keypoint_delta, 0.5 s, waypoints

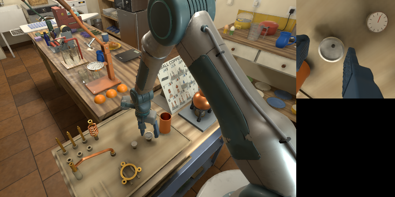R -38 674 517, 0 100 0, -97 0 26, 57. Base. Camera 738, -2 66 75, 100 3 0

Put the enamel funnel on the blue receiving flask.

R502535499499499501499499501 B500500500
